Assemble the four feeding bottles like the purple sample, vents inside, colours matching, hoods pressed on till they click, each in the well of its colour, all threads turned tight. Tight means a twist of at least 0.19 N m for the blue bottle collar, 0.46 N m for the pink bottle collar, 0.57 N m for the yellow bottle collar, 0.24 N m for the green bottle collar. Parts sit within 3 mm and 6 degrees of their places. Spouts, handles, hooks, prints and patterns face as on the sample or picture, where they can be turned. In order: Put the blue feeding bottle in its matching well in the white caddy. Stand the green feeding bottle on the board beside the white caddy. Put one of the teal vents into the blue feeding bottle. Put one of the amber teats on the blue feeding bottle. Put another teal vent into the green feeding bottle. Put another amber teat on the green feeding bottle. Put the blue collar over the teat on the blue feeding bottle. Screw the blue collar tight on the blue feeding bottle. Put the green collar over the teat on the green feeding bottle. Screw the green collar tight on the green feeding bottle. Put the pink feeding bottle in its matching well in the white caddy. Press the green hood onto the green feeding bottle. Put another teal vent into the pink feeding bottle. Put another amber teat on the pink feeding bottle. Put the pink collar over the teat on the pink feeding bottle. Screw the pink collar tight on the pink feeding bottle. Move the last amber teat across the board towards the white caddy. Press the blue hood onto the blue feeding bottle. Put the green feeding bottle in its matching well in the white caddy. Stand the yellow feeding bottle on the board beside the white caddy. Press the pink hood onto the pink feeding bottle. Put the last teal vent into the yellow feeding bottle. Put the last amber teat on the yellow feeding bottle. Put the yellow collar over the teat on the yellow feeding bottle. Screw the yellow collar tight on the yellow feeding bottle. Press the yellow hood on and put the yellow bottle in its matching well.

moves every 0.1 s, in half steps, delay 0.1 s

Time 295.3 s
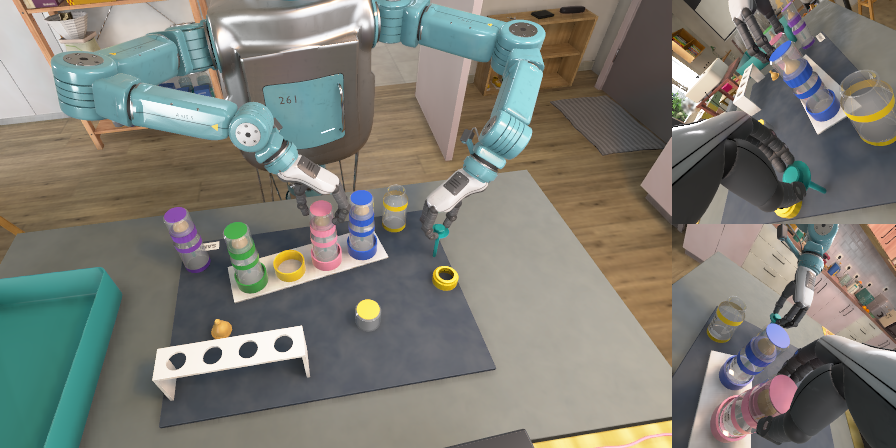C546 R485638394500600500597500474055t515511624i522581625m504580625e392573407 L545652394500600500586500551024t516474624i521436625m504435626e592594470

Li500505500
Rm500501500 Lt500497500i500501500m500501500
Rt500501500 Lt500491499i500503499m500502500
Lt501486497i500505497m500504499
Lt501486497i500507497
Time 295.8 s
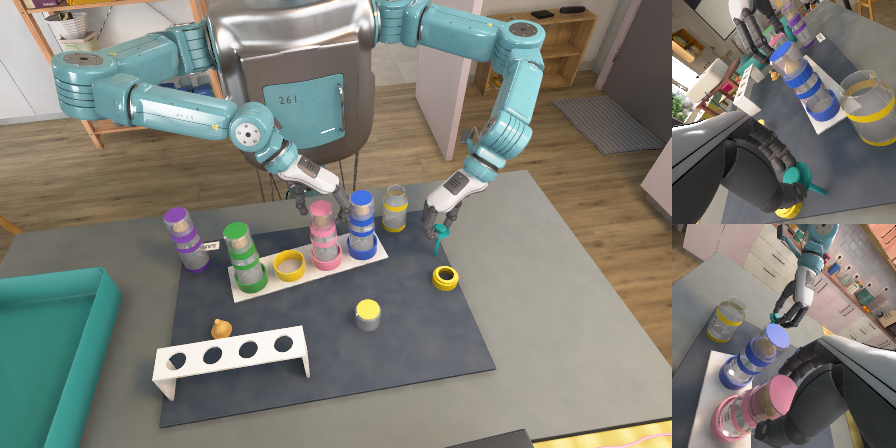C546 R485638394500600500597500474059t515509624i522584625m504584625e392573407 L545652395500600500586500551023t515475624i521438626m504435625e592594470

R500492500
R500478500 L500500500
R500454500 L500490500
R500426500500498500500 L500474500
R490410492500494500500 L498448502498498500500
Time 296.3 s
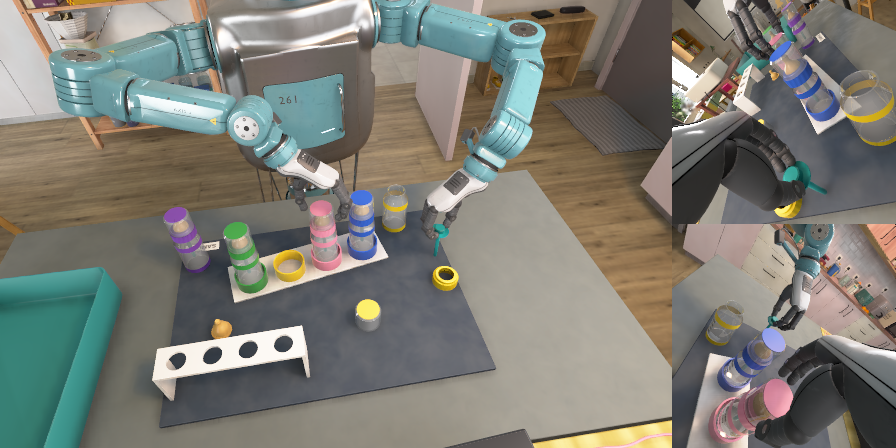C546 R485631394500600500597500474059t515510624i522584625m504584625e391570408 L545651395500600500586500551022t515473624i521438625m504435625e592593470

R474412478500492500500e476476514 L496420504500496500500e506460506
R453442461500490500500e464494513 L486404516500496500500e508450512
R435486443500490500500e456520511 L471406535500496500500
R425520433500490500500e452538507 L455418553500496500500
R421538433500492500500e456544507 L443434567500496500500
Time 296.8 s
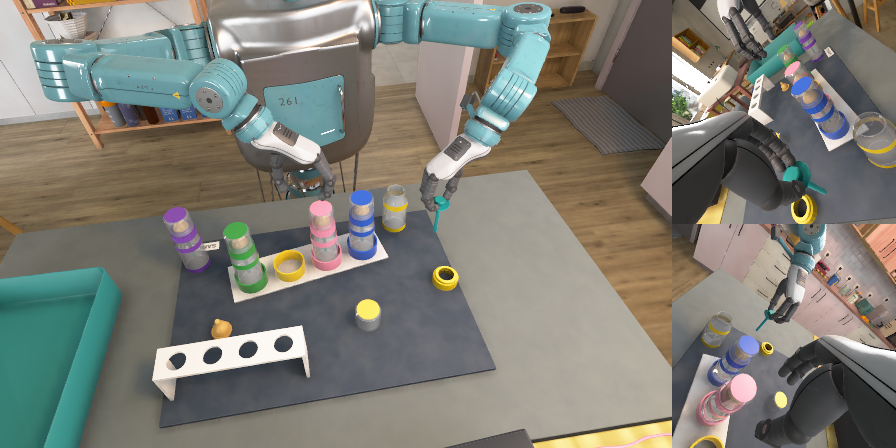C546 R474617384500600499598500482059t515510624i522584625m504584625e382571412 L541629400500600499584500554022t515473624i521438625m504435625e595582475

R423544433500492500500e464542507 L437452575502496500500
R425544435500492502500 L435464577502496500500
R425544435500492502500 L445482567502496502500
R425546435500494500500 L465504545500496502500
R425546433500494500500 L482512522
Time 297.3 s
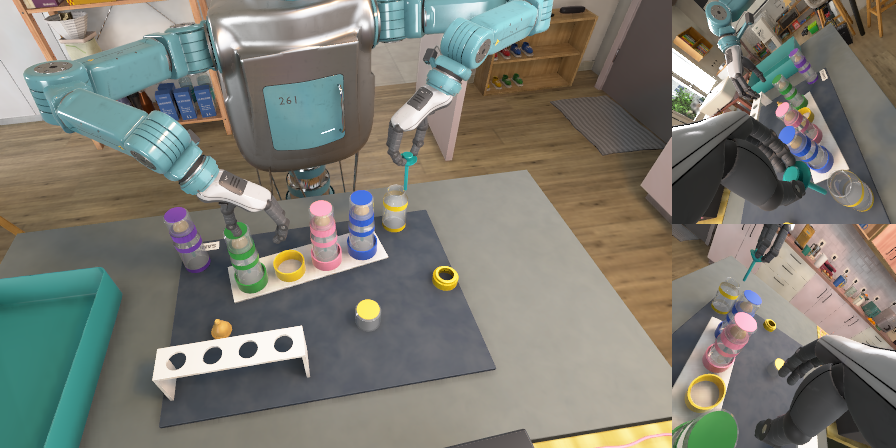C546 R454628368500600500599500489059t515510624i522584625m504584625e375582413 L526620418500600500582500557022t515473624i521438625m504435625e597577482

R427548435498492502500
R431556441498490502500e510528492 L498502502
R439570447500490500500e518530490
R455582459500492500500
R476592476498492502500 L500500498
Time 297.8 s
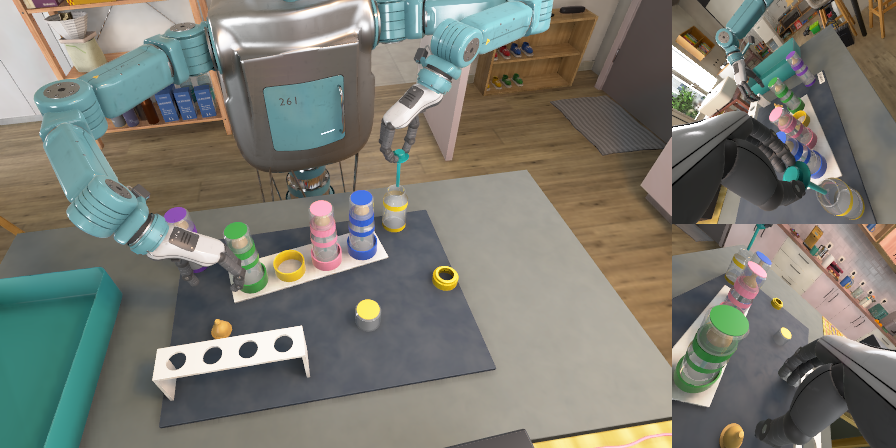C546 R436644353501600501600499497059t515510624i522584625m504584625e378591411 L525621420500600500582500557022t515473624i521438625m504435625e597578482

R490584490498494502500
R496562498
R500534500500498500500
hold
R500502500
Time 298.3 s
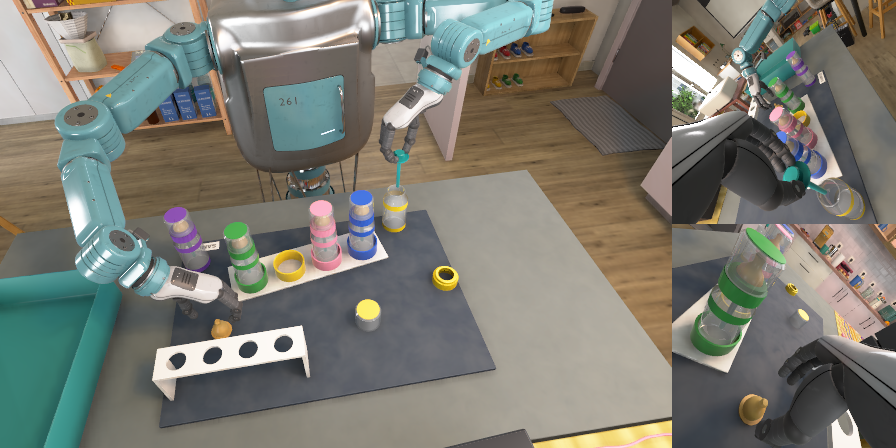C546 R434660351500600500600500501059t515510624i522584625m504584625e381598410 L525621420500600500582500557022t515473624i521438625m504435625e597578482

hold
hold
R500514500t500503500i500497500m500497500 L500516500
R500528500t500505500i500495500m500495500 L500536500
R500544500t500505500i500495500 L498562498
R500550500t500505500i500495500m500495500 L498580498e500524494
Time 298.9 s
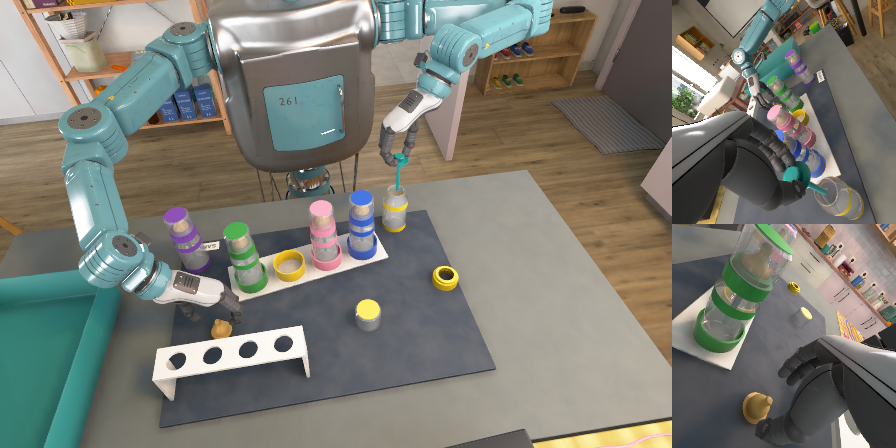C546 R434664351500600500600500501053t515513624i522581625m504580625e382601410 L525626420500600500582500557022t515473624i521438625m504435625e598581481

R502544500t500504500i500495500m500496500 L500580500
R500530500498500500500t501500500i499500500m500500501 L500566500
R500514500t500504500i500497500m500499500 L500548500500500500500
Rt500501500i500499500m500499500 L500532500
Rt500503500i500498500 L500516500
